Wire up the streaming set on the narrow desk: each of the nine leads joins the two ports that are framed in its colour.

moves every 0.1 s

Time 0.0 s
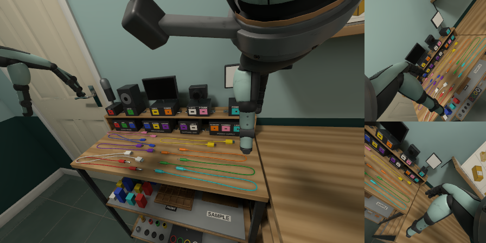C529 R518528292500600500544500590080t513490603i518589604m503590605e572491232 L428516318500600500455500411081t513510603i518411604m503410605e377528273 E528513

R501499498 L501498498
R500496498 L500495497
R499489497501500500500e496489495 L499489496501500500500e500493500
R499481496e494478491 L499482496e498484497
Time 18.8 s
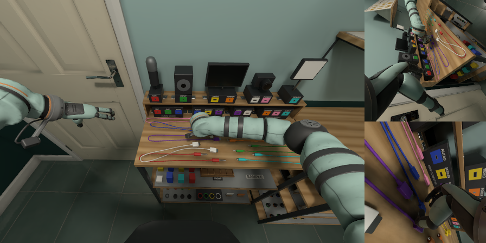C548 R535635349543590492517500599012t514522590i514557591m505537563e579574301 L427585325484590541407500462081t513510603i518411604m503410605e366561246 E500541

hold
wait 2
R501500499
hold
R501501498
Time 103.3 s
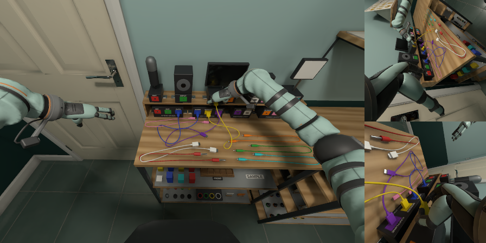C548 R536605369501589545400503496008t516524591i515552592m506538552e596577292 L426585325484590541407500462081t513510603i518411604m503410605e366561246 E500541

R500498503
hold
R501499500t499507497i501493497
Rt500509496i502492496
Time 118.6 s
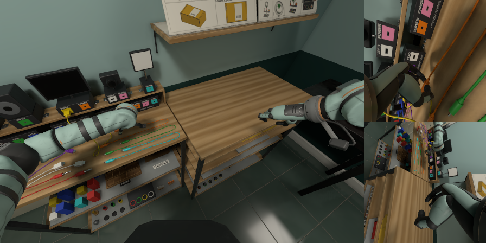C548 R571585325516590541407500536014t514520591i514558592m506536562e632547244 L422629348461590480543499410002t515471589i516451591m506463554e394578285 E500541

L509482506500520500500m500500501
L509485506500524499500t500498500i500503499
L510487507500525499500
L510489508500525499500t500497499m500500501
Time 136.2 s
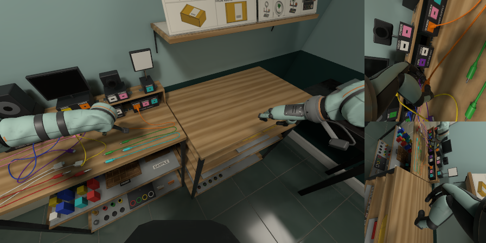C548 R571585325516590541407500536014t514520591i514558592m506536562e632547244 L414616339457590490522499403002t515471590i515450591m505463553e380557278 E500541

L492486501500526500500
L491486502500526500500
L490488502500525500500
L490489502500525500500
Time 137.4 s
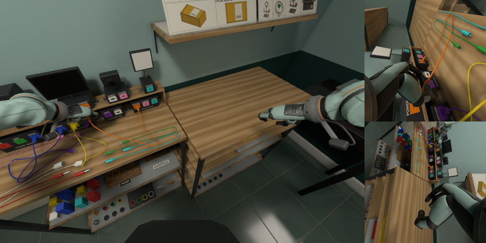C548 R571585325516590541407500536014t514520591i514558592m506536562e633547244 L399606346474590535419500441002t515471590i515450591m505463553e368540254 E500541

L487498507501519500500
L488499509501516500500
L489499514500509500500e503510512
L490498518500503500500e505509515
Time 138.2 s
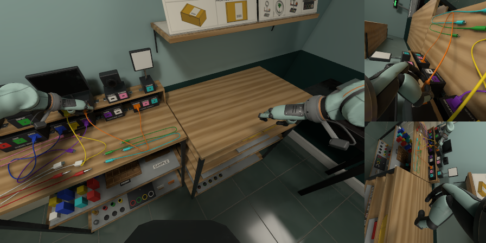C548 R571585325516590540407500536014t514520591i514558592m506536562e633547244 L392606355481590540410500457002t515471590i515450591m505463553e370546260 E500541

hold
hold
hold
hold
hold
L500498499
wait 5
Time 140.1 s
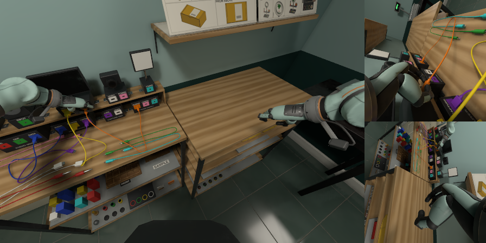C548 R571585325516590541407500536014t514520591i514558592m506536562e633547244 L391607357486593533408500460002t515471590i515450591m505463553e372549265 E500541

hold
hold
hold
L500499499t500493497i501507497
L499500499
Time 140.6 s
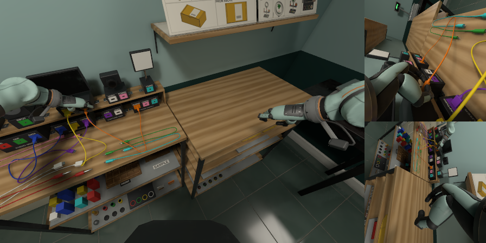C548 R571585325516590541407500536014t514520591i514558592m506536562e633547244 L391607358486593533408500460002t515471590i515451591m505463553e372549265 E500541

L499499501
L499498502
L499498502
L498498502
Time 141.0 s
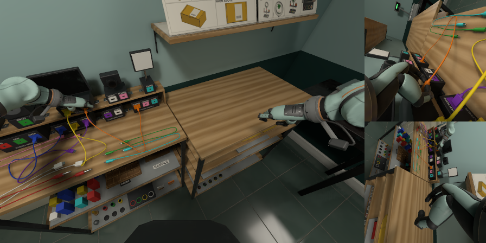C548 R571585325516590541407500536014t514520591i514558592m506536562e633547244 L390607359486593533408500460002t515471590i515451591m505463553e372549266 E500541

hold
hold
hold
hold
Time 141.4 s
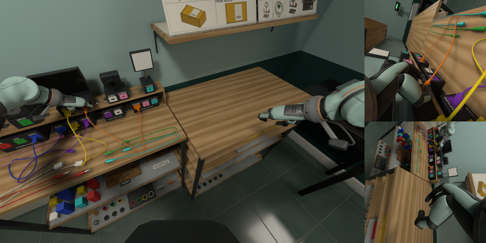C548 R571585325516590541407500536014t514520591i514558592m506536562e633547244 L390607359486593533408500460002t515471590i515451591m505463553e372550267 E500541

hold
L500497500
L500496501
L500496501
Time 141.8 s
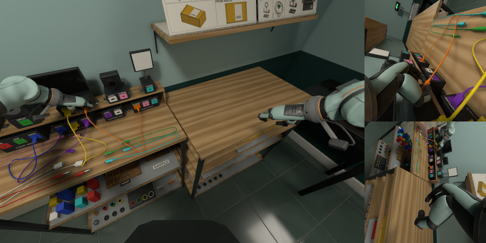C548 R571585325516590541407500536014t514520591i514558592m506536562e632547245 L390606359485593533408500460002t516471590i515451591m505463553e373550267 E500541

L499496500
hold
L500497500
hold
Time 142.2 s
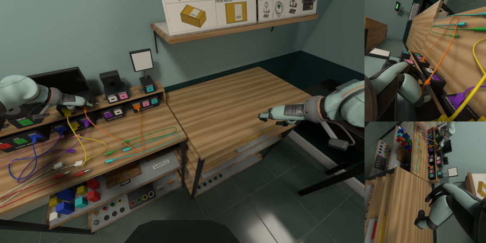C548 R571585325516590541407500536014t514520591i514558592m506536562e632547245 L390606359485593533408500460002t516471590i515451591m505463553e373549267 E500541

hold
hold
L499498500t500488494i503511494m500500501
Lt501482489i504517489
L500498501500501500500t501481488i502517488
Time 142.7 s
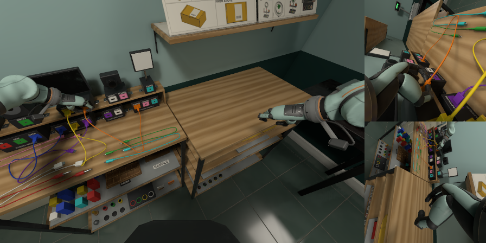C548 R571585325516590541407500536014t514520591i514558592m506536562e633547244 L389606359485593533408500460001t516471590i521453591m505463553e373549267 E500541

L501498502500502500500t501479487i498515489
L500497504500502500500i502517488m500500499
L498497504
L497498503501502500500t501480487
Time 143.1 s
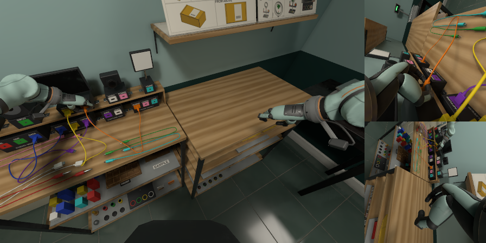C548 R571585325516590541407500536014t514520591i514558592m506536562e632548245 L389606360486594533407500463001t517470591i515451591m505463553e373550269 E500541

L496498503
L496498504500501500500
L496498504500501500500
hold
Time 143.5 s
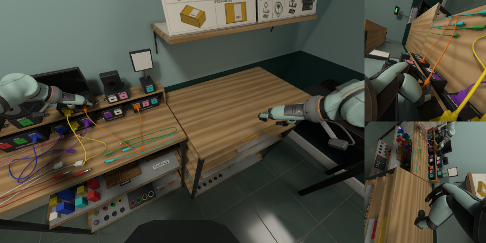C548 R571585325516590541407500536014t514520591i514558592m506536562e632548245 L389606362487593533406500465000t517470591i515451591m505463553e374551270 E500541

hold
hold
hold
hold
R495499501500505500500 L498498500
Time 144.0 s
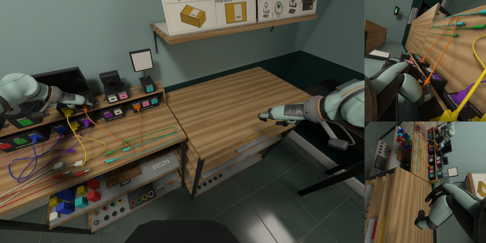C548 R571585325516590540407500537014t514520591i514558592m506536562e632548245 L389606362487593533406500465000t517470591i515451591m505463553e374551270 E500541

R490500504500510500500 L499498498
R486501506500515500500
R483501508500519500500 L500498497t499485491i503514490
R479500509500523500500 Lt500495497i501506497
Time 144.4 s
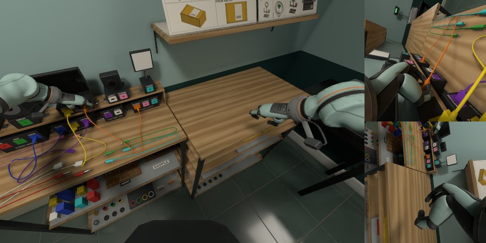C548 R565587328526590534419501559014t514520591i514558592m506536562e631551253 L389606361487593533406500465000t516470591i515451592m505463553e374551269 E500541

R477500510500525500500 L501497497t501501500i500499500
R477501511500526500500 L504492491t501502500
R477501511501526500500 L507485483t501502500i500498500
R477500511501527500500 L510476476t501503500i500497500
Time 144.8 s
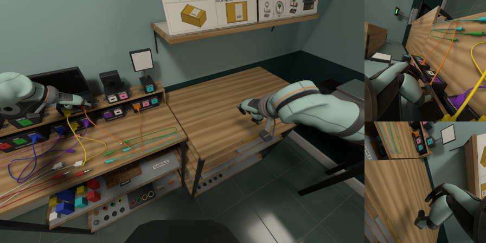C548 R556588332536590524444501583014t514520591i514558592m506536562e621559273 L391603357487593533406500465003t517472591i515450592m505463553e372548265 E500541

R477501511500527500500 L514469471t499502500m500501504
R478501512500526500500 L523469467501500500500t498507500i499493500m500500505
R479501512501526500500 L533474464502500500500t497507501i499493500m500500505
R479501511501526500500 L540480463502500500500m500500505
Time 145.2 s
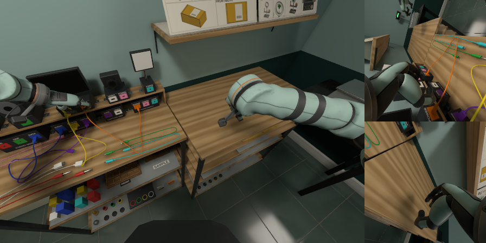C548 R545589338543590506485501599014t514520591i514558592m506536562e604557292 L403590342486592536407500464013t515478591i514443592m505463558e368537252 E500541

R479501512500526500500 L542486464502499500500t498503500m500500505
R478501512500526500500 L539489468503499500500t499501499
R478501512501526500500 L535491472503500500500
R479501511501526500500e453467517 L529493476502500500500m500500501
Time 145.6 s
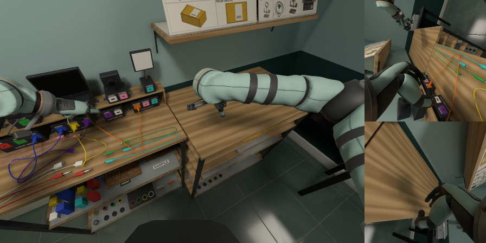C548 R535590343543590488524501597014t514520591i514558592m506536562e585546303 L418586329484590540407500463015t514480591i514441592m505463562e368531243 E500541

R480501511501525501500e454467512 L524493480501499500500
R483500510501523501500e458474507 L518494485501500500500
R485500508501520501500e461480504 L513496490501500500500
R488499507501516500500 L508497494
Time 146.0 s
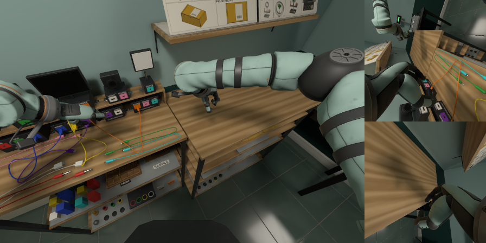C548 R528591347537590476555500583014t514520591i514558592m506536562e566533306 L425585324484590541408501462015t514480590i514441592m505463562e368529241 E500541

R490499505500513500500
R493499504500510501500
R495500502500506501500
R498499500501503500500
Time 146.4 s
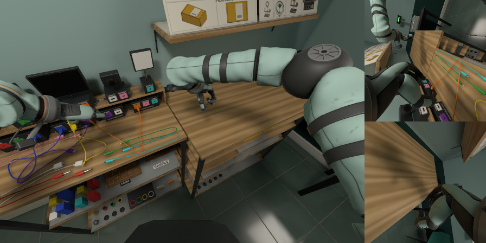C548 R524591349533590471566500575014t514520591i514558592m506536562e557532307 L425585323484590541408501462015t514480590i514441592m505463562e368529241 E500541

R500499499501501500500
hold
hold
R502498499
hold
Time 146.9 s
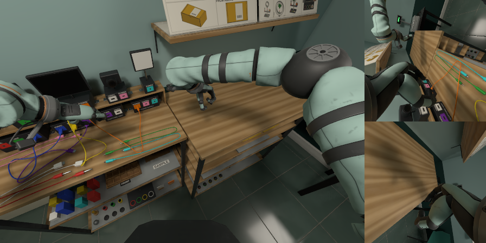C548 R524591349533590471566500575014t514520591i514558592m506536562e557532307 L425585323484590541407501462015t514480590i514441592m505463562e368529241 E500541

hold
L502499499
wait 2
L501498499
hold
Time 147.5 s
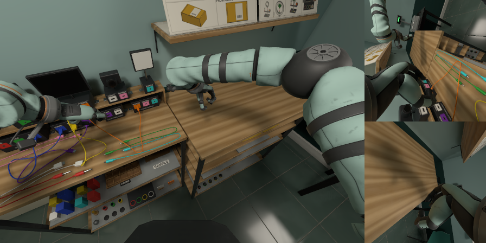C548 R524591349533590471566500575014t514520591i514558592m506536562e557532307 L425585324484590541408501462015t514480590i514441592m505463562e368529241 E500541

B500502503
B501510512
B501520525
B501531538
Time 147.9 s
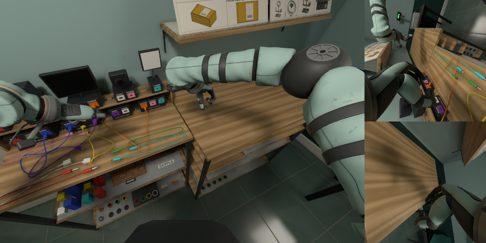C548 R523591349532590471566501575014t514520591i514558592m506536562e557532306 L425584323483590541408500462015t514480590i514441592m505463562e367529243 E500541

B501540550
B501548559
R497498498 B501553566
B501557572
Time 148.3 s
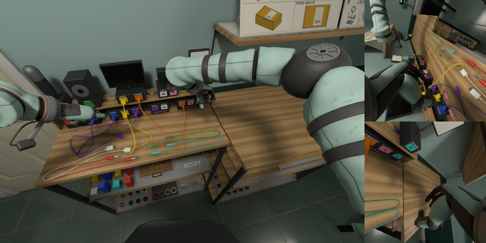C548 R524591349533590471566500575014t514520591i514558592m506536562e562531304 L425585323484590541408501462015t514480590i514441592m505463562e372529244 E500541

B501559574
B500560574
B500558571
B501553566
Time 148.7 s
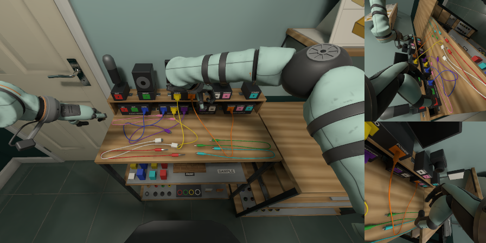C548 R524591349533590471566500575014t514520591i514558592m506536562e557531306 L425585323484590541407501462015t514480590i514441592m505463562e368529240 E500541

B501546558
B501539549
B501530537
L505497499500500501500 B501520525
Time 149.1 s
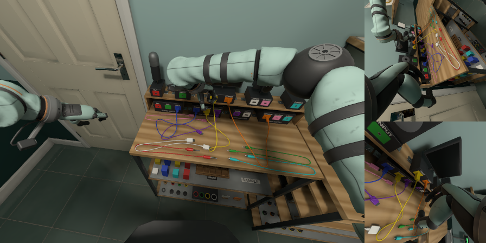C548 R525591349533590471566500575014t514520591i514558592m506536562e561532306 L426585323484590541407501462015t514480590i514441592m505463562e371529243 E500541

L504498499 B500509512
hold
hold
hold
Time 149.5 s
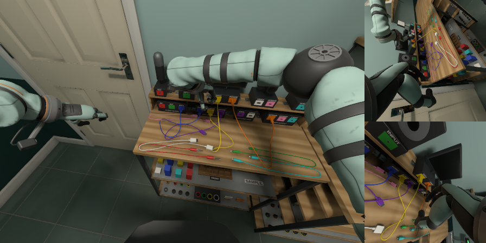C548 R524591349532590471566500575014t514520591i514558592m506536562e557532307 L426584323483590541407500462015t514480590i514441592m505463562e367529242 E500541

hold
hold
hold
hold
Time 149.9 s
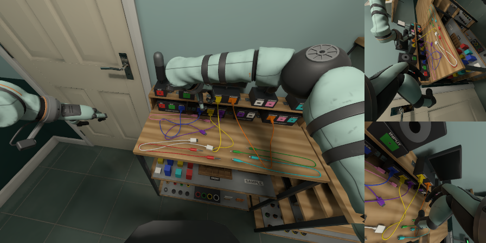C548 R524591349533590471566500575014t514520591i514558592m506536562e557532307 L426585323484590541408501462015t514480590i514441592m505463562e369529241 E500541

hold
hold
R499498488
R496498477e499484496
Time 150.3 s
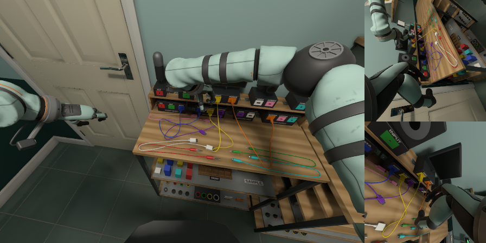C548 R523591346533590471566500575014t514520591i514558592m506536562e557531306 L425585323484590541407500462015t514480590i514441592m505463562e368529241 E500541

R496498472e497480495
R497498472e496481495
R498498477e495486495
R499499483e496489496
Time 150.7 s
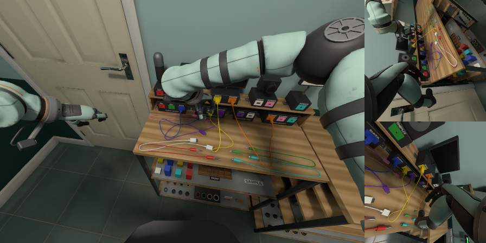C548 R522591336533590472566499575014t514520591i514558592m506536562e556522304 L426585324484590541407500462015t514480590i514441592m505463562e368529242 E500541

R500498491
hold
hold
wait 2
R501499499
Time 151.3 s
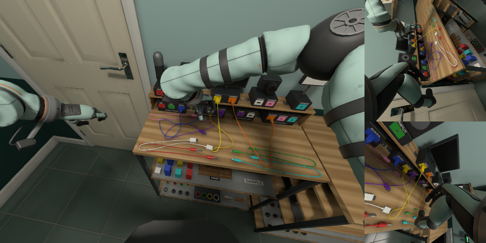C548 R522591334533590471566500575014t514520591i514558592m506536562e556520303 L425584323484590541407500462015t514480590i514441592m505463562e368529241 E500541

hold
R502499500
hold
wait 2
R501499498
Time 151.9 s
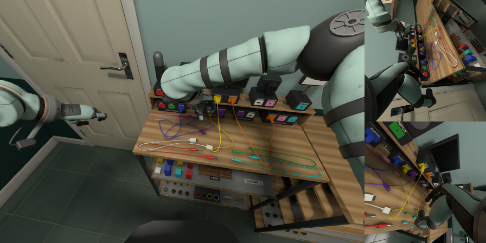C548 R522591334533590471566500575014t514520591i514558592m506536562e556520303 L425585323484590541407500462015t514480590i514441592m505463562e368529241 E500541

R500499498e503508503
Re504514504
hold
R501499499
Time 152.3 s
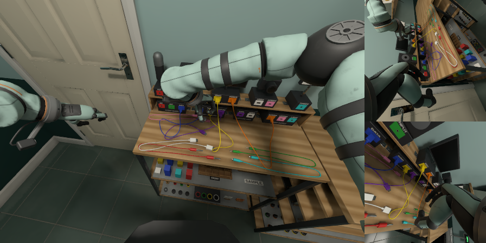C548 R522591334533590471566500575014t514520591i514558592m506536562e557523304 L425585323484590541407500462015t514480590i514441592m505463562e368529241 E500541

hold
hold
R501500500
R501507503
R502515507e495513504
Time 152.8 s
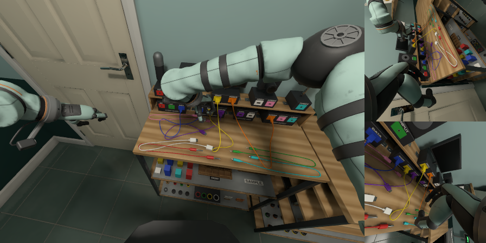C548 R522594336533590471566500575014t514520591i514558592m506536562e557525305 L425585324484590541407500462015t514480590i514441592m505463562e368529241 E500541

R503524512e495519505
R503530515e494528507
R503536517e495536507
R503538518e494539506
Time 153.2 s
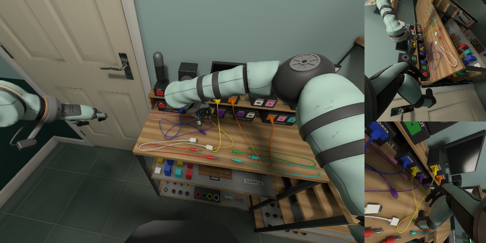C548 R523608343533590470566500575014t514520591i514558592m506536562e555536307 L425585324484590541407500462015t514480590i514441592m505463562e368529241 E500541

R503535516e495536503
R503531514501500500500
R503525512
R502521510
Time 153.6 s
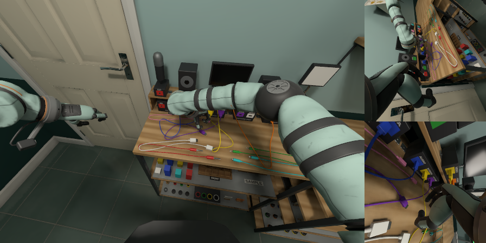C548 R523620349533590470567500575014t514520591i514558592m506536562e552549308 L425585323484590541407500462015t514480590i514441592m505463562e368529241 E500541

R502515507
R502511504
hold
R501500499
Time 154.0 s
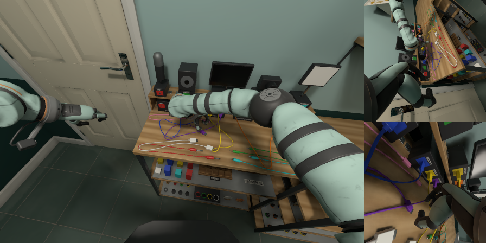C548 R523626351533590471566500575014t514520591i514558592m506536562e550554308 L426585323484590541407500462015t514480590i514441592m505463562e368529241 E500541

hold
hold
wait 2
R506501494t500503500i500497500
R512505489500499500500t501505500i501495500
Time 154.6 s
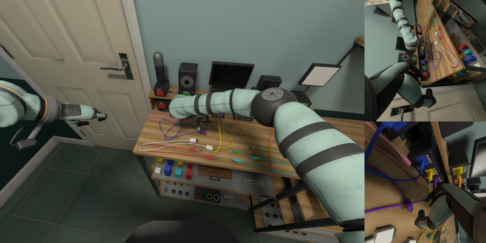C548 R525626350533590471566499575012t514521591i514557592m506536562e551554308 L426585323484590541407500462015t514480590i514441592m505463562e368529241 E500541

R514510487i501495500
R513515487499499501500i501496500
R509517491t500502500
R504516496500500500500
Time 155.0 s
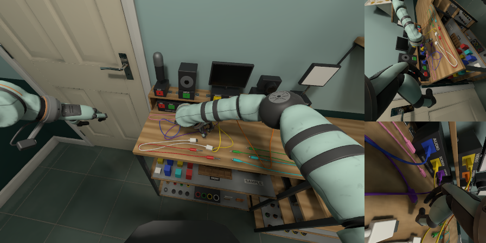C548 R529633346533590471565501576006t515526591i515552592m506536562e556556308 L425585324484590541407500462015t514480590i514441592m505463562e368529241 E500541

R501512499t500498500i500499500
R501509499t500499499i500498499
Rt500498499i500499499
Rt499498500i499503500
Ri499505501
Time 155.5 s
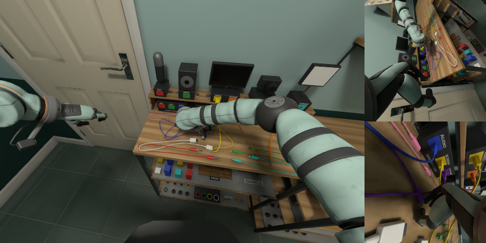C548 R529637346533590471565500576007t515524590i515551591m506536562e556559308 L425585324484590541407500462015t514480590i514441592m505463562e368529241 E500541

R500499499t500498501i499506501
Ri499505501
Ri499504501
Rt500499500i499503501
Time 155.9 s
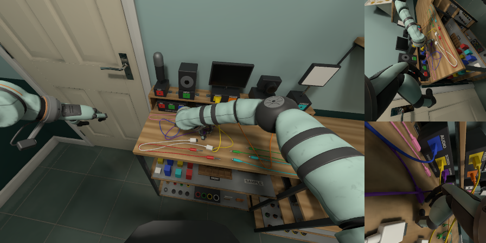C548 R529637346533590471565500576011t514523591i514557591m506536562e556559308 L425585324484590541407500462015t514480590i514441592m505463562e368529242 E500541

R500500500
R497500503t500498500
R492500507
R490500509t501500500
